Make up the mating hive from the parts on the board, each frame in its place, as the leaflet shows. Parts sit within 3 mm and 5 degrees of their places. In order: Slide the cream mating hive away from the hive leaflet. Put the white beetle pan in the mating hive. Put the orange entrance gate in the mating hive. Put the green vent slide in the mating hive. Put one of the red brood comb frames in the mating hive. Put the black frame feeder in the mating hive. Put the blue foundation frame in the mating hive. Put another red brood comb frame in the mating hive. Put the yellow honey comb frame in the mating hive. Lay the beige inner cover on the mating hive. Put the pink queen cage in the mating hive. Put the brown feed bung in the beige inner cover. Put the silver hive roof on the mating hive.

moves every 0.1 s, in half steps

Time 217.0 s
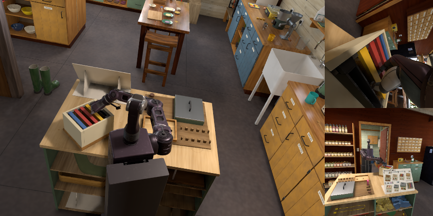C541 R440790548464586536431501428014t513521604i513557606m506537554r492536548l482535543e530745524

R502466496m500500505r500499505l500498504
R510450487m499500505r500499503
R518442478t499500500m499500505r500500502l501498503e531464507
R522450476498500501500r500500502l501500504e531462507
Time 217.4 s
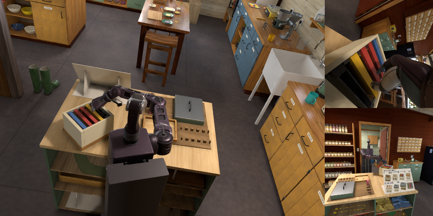C541 R443780546464586536431501428013t513521604i513558606m505536560r492534552l482532547e534740525

R518464478m500500502e528470504
R509482485m500500501r500500502e514486502
Rm500500501r500500502l500500501e503500500
R498498497
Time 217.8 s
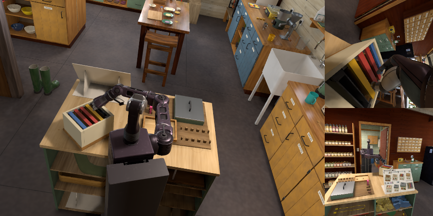C541 R445777544463586536431500428013t512521604i513558606m505536562r492534554l482533550e537736526

hold
Rr500500501
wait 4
Rt500499501i500501500m500500501
R499500496t500492501i500509501m500501508
Rt500481501i501519501m499512529
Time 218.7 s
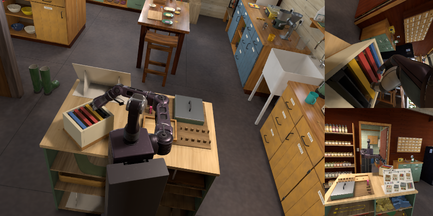C541 R445777544463586535431500428020t512517605i513563606m505536567r492534555l482533550e537737526

Rt500474499i504525499m498531539
R499500498t500476498i506521498m500548533
Ri505513498m501539515
Ri504506499m502526503
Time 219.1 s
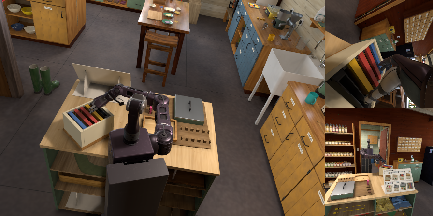C541 R445777544463586535431500428079t512492604i518588605m504578606r492534555l482533550e537737526

hold
hold
Rm500502500
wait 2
R520498500500506500500t500510501i500492501m500489500
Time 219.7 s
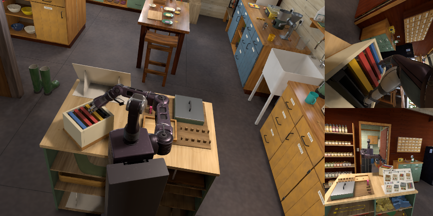C541 R445777544463586535431500428081t512490603i520589604m505589606r492534555l482533550e537737526

R545500506497512500500
R575502512494520502500t500507501i500493501m500496500
R595502515492524503500t500501500i500499500m500501500e596500486
R606502516492526503500t500505501i500497501m500498500r500500499l500500499e605494479
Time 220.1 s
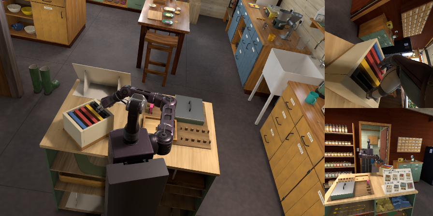C541 R458778547467587537422497437070t512499605i520581606m505582606r492534555l482533550e551737525

R606502516492526503500t500501500i500498500m500497500r500499500l500501500e600494473
R605502517491528502500t500504500r500500499l500500499
R605502517491528502500t501509500i500496500m500496500r500500498l500500498
R608504518491528502500t500501500i500501500m500499500r500500501l500499500
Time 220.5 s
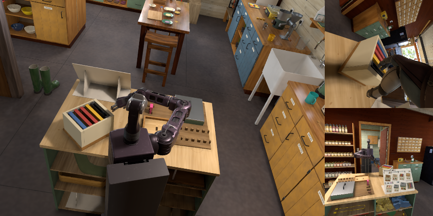C541 R480778551472588538412492453062t513504605i520578606m505578606r492534554l482533549e571736518

R608504518492528503500t500496500i500501500r500500501l500500501
R606502516492528503500m500502500e575500449
R608502518492528503500e569492449
R606504516491526502500
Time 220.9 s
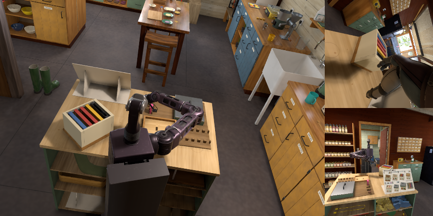C541 R503779555477590538405488472066t512500605i520579606m505579606r492534555l482533550e587736508

R608504518491528502500
R606506519492528503500
R603516519492528503500
R593538516492524503500
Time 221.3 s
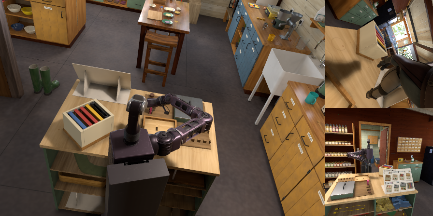C541 R522781559482591537402484489066t512500605i520579606m505579606r492534555l482533550e598737498

R578562513494520502500
R551586511497514500500
R528600506499508498500e494526502
R508606501e486532511
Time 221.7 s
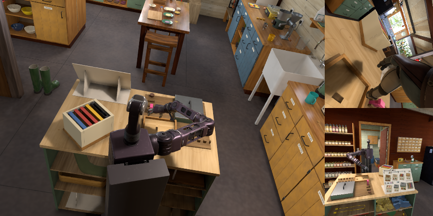C541 R537794562485592536401483502066t513500605i520579606m505579606r492534555l482533550e600741495

R502600499
R498582497500500500500
R499556498
R499530498
